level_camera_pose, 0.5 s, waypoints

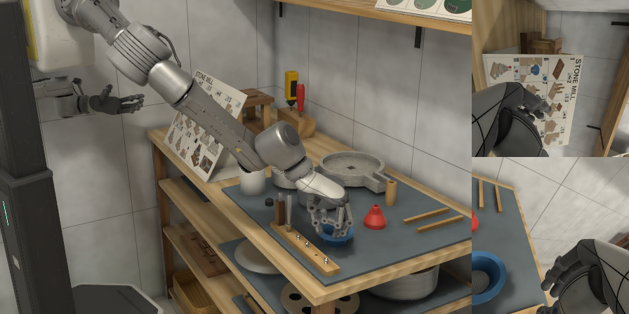R 186 617 1081, 0 100 1, 95 0 -31, 20, tips 16 32 134, 25 69 135, 7 69 136, -11 44 71. L -391 485 1817, 70 -49 -52, -71 -53 -46, 104, tips 9 10 133, 25 -112 135, 6 -113 135, -11 -113 131. Base. Camera 1520, -1 37 93, 100 3 0
R547654520500600501595500469020t500500500i500500500m500500500r500500500 L402621704570451448429447454104t500500500i500500500m500500500r500500500 B500500500

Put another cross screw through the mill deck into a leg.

R545663516500600500594500466021i501500500m500500499
